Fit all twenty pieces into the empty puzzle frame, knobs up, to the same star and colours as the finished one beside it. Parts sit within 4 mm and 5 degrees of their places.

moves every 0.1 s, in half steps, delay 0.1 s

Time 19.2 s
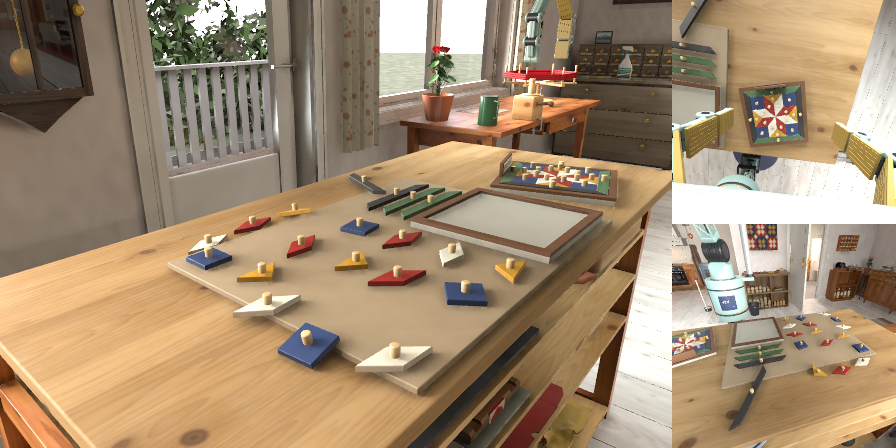C521 R626517584500600500566500575176e667347513

hold
R500504500
R500514500e500514500
R500528500e501530498
R501542498e500542500
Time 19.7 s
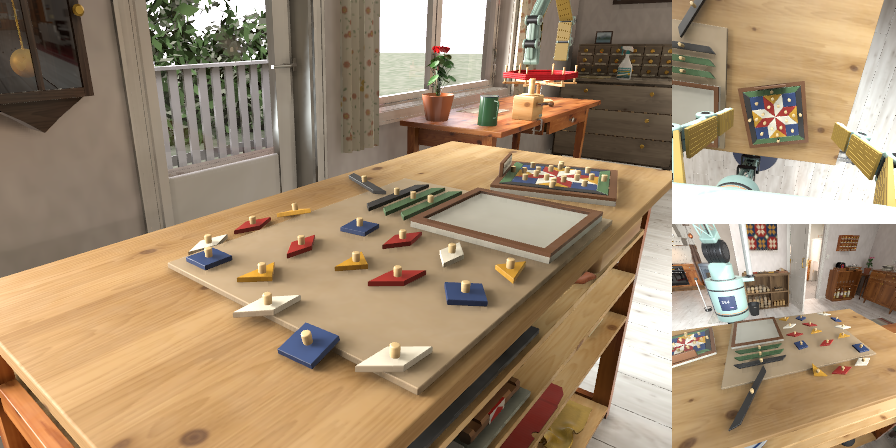C521 R626520584500600500566500575176e667350514

R500552500e498546503
R500554500e497548505
R500548500e499544502
R500540500e501540498
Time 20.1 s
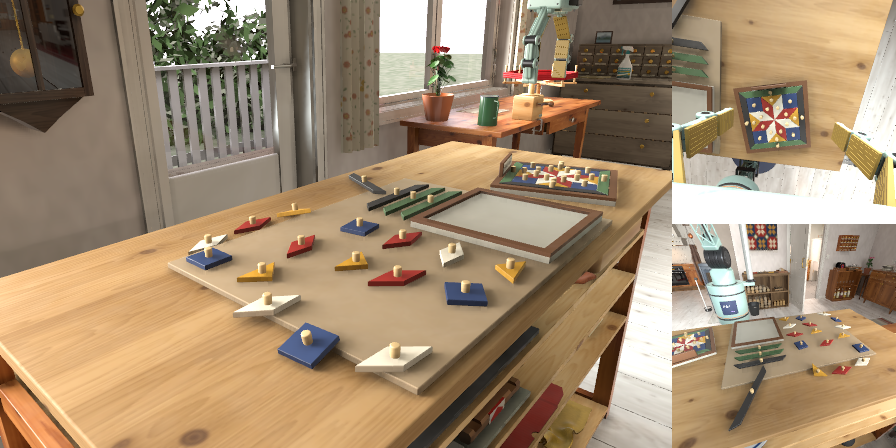C521 R626531583500600500566500575176e666360515

R500540500e501540498
R500540500e501542498
R500542500e500542500
R500540500e501540498
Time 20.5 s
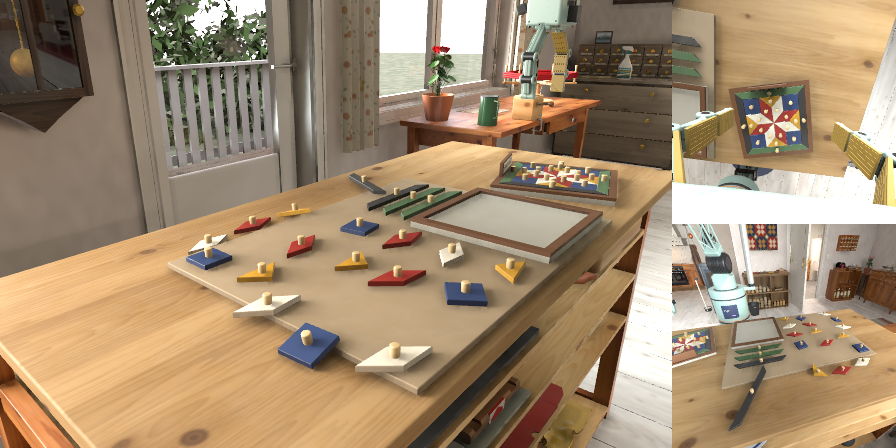C521 R626540583500600500566500575176e666368514

R500540500e500540500
R500538500e501540498
R499538502e502540497
R500530500e503538492
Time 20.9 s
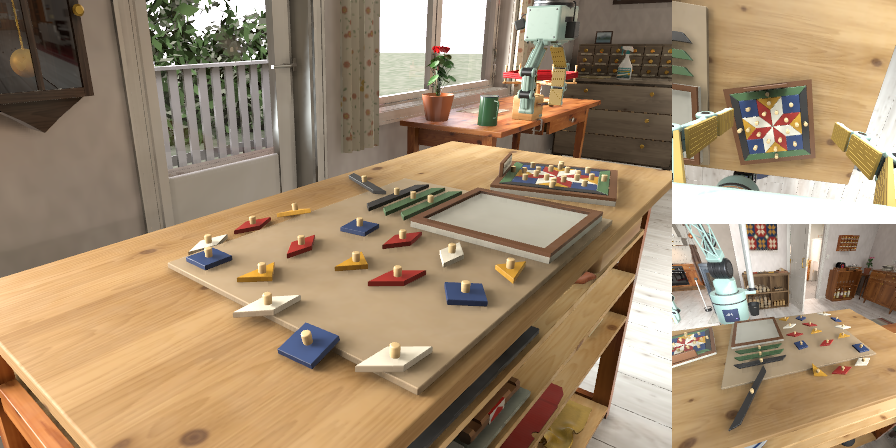C521 R626548584500600500566500575176e666377514

R500516500e505522493
hold
hold
hold
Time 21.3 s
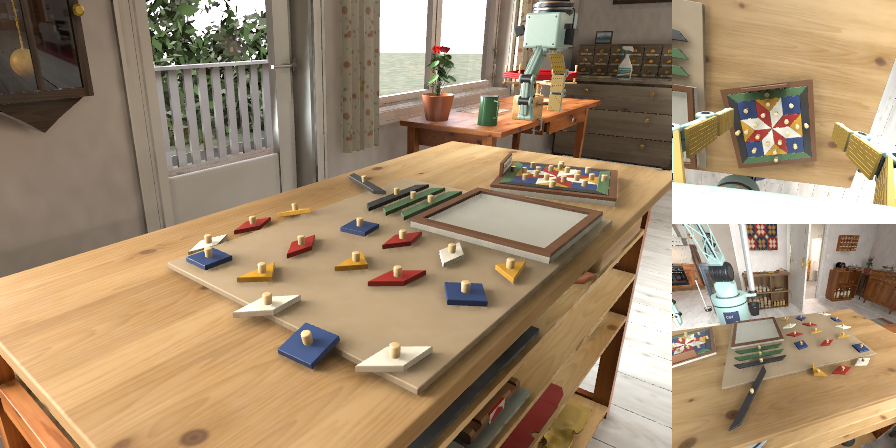C521 R626550584500600500566500575176e667380513

hold
R500502497500500500460
R490502490500500500460
R477504481500500500460
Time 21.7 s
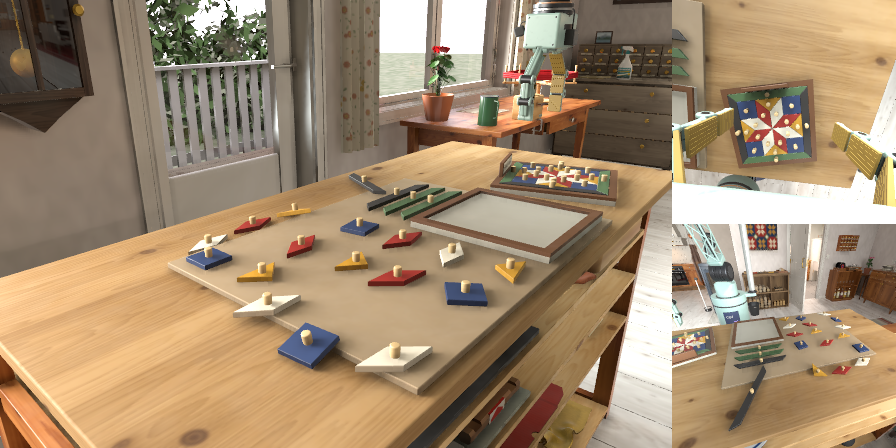C521 R626551583500600500566500575172e667380513

R454508465500500500460
R434514448500500500460
R414518431500500500460
R404518421500500500460
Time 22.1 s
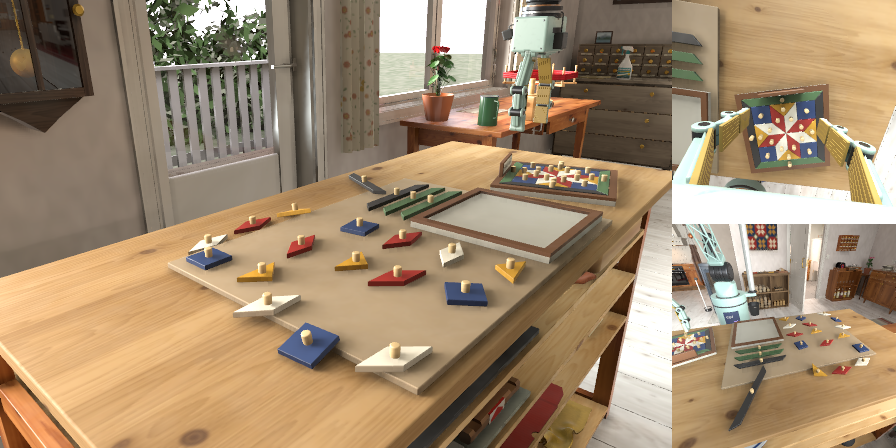C521 R613553572501600500566499575116e659380509

R399518418499500502460
R398520415498500503460
R397522414498500503469
R397520414
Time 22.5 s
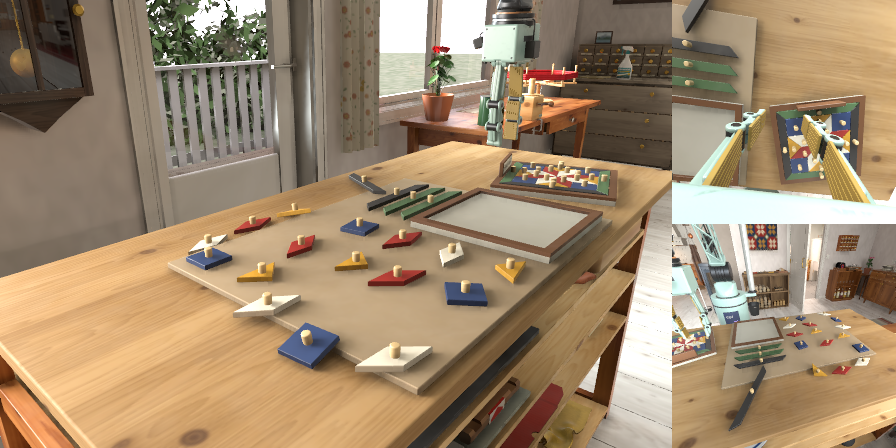C521 R591557555502600501566498575058e645383502

R397520417
R397520417
R394520417
R397520417
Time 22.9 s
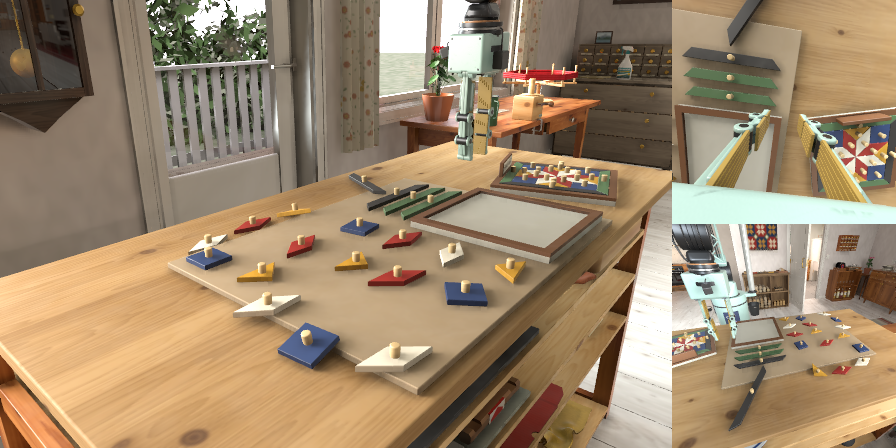C521 R569561537502600501566498575056e631387494

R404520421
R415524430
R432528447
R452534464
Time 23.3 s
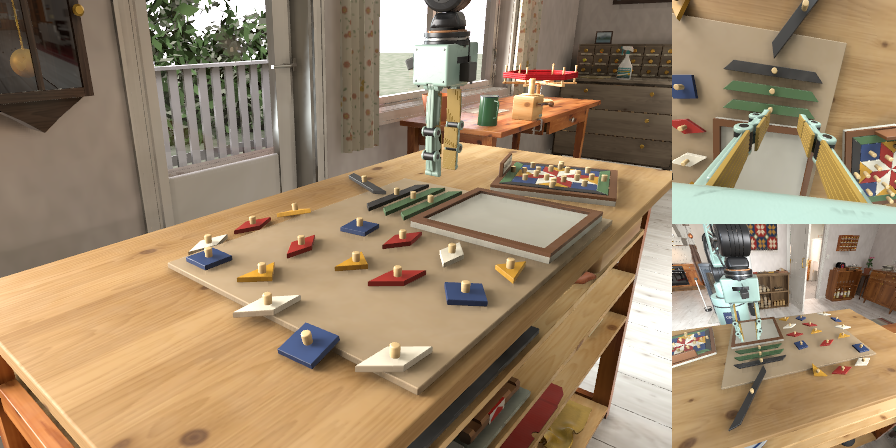C521 R551566522502600501566498575056e618392487

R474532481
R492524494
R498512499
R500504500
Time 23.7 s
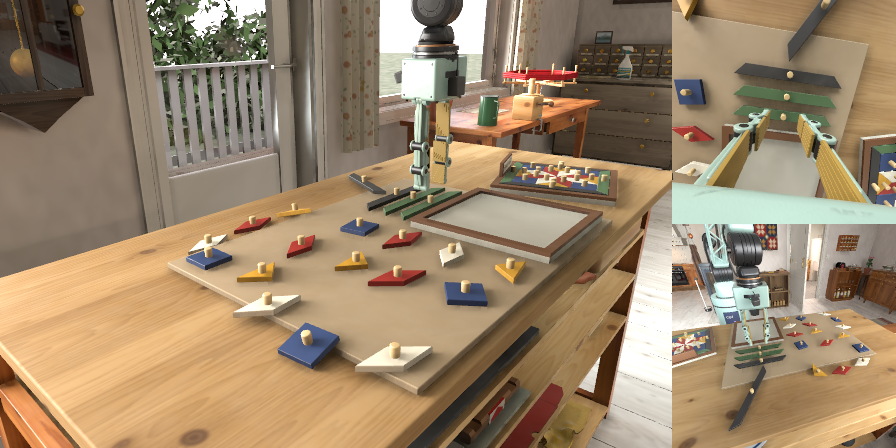C521 R548572520501600500566499575056e614395487

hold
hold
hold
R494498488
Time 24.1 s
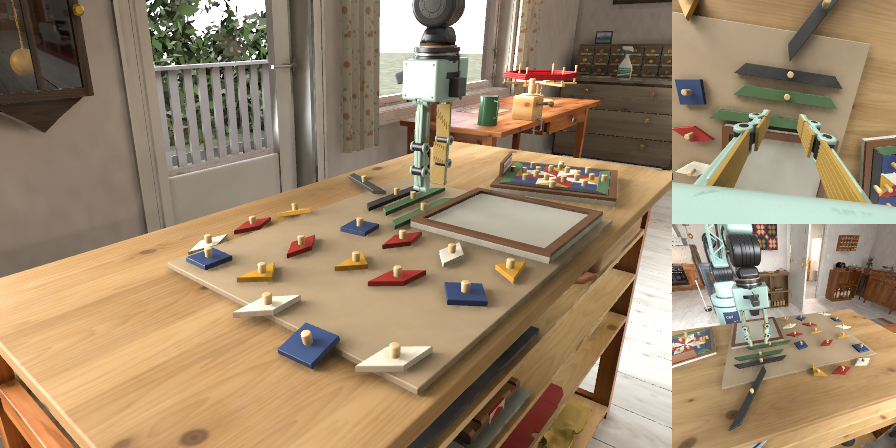C521 R548572520500600500566500575056e614395487

R487496473
R478496455
R472498446
R478500455
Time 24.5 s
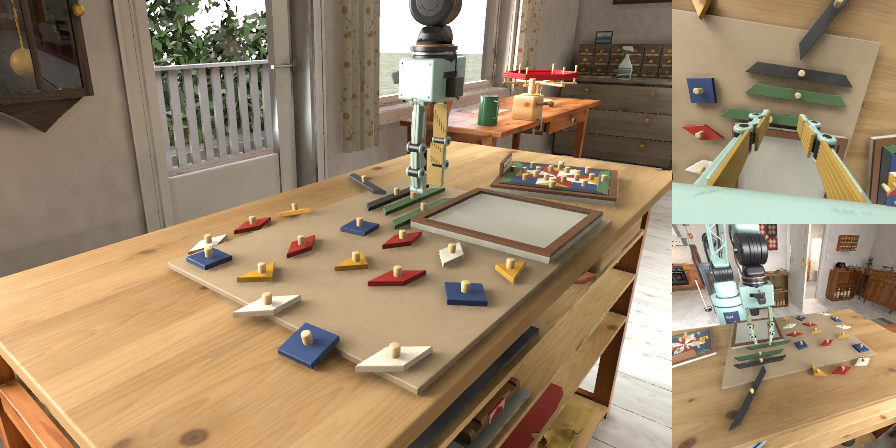C521 R544571511500600500566500575056e612395482

R487500473
R495500489
R497500493
hold
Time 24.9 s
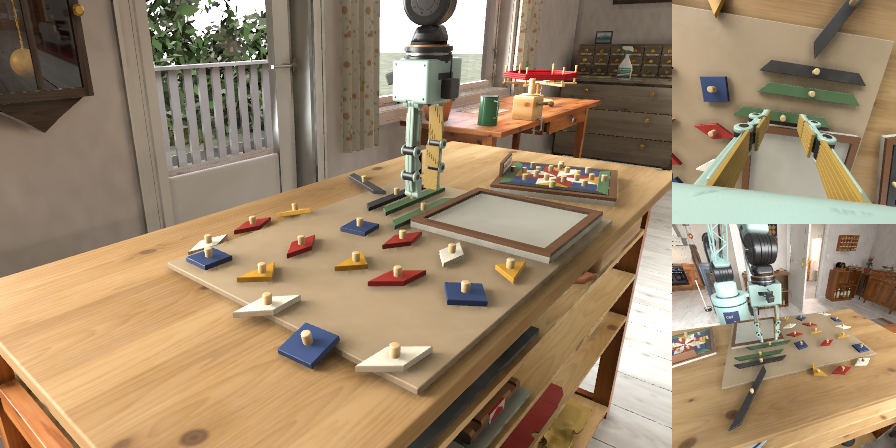C521 R542571508500600501566499575056e611395480

hold
R500500500
hold
hold
R500510500500500500472
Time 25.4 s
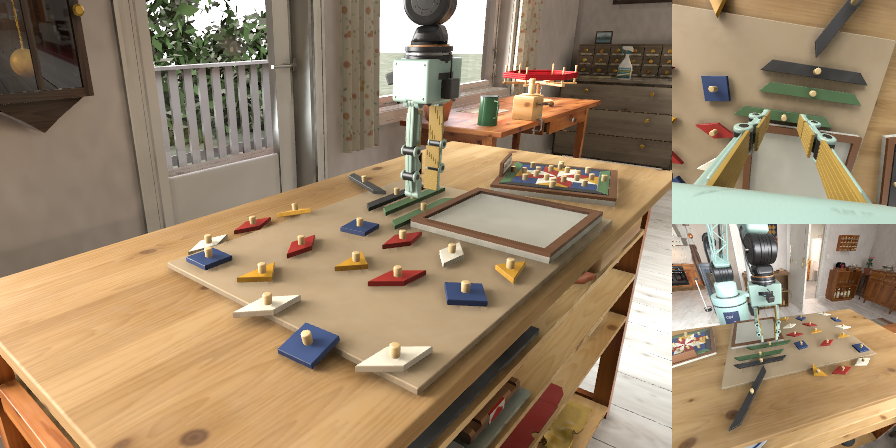C521 R542571507500600500566500575056e611395480

R503522500
R503532500
R500536500
R499530502
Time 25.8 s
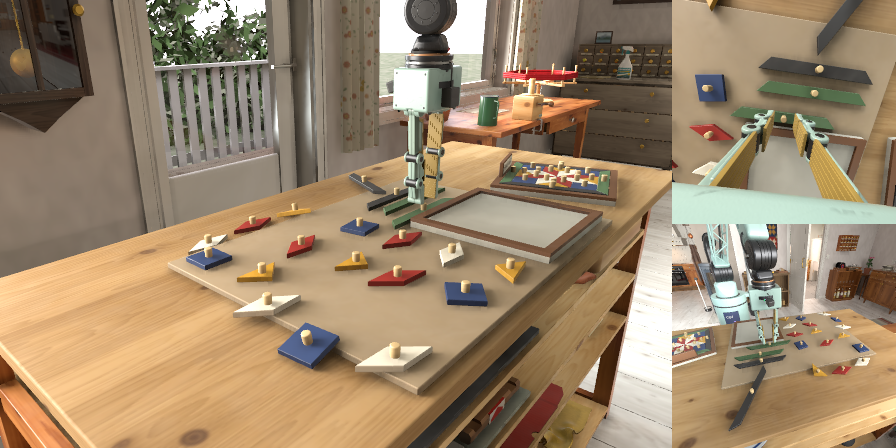C521 R542577507500600500566500575028e608398481

R500522500
hold
hold
R500500500
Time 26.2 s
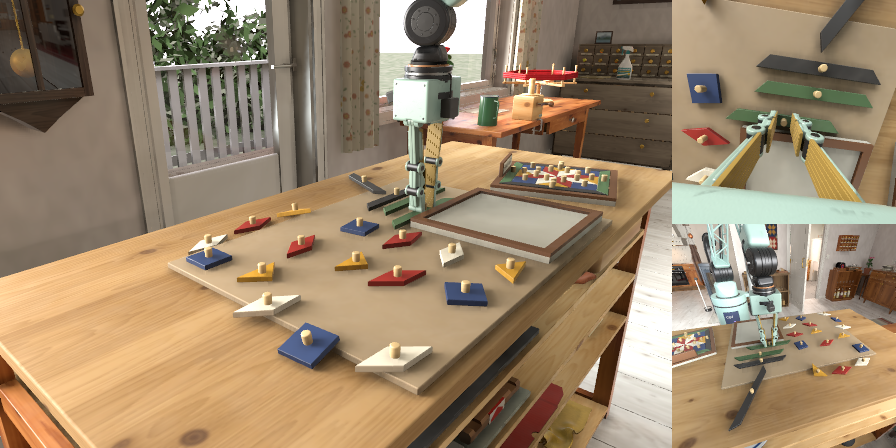C521 R542580507500600500566500575028e607400482

R500500500500502500472
hold
hold
hold
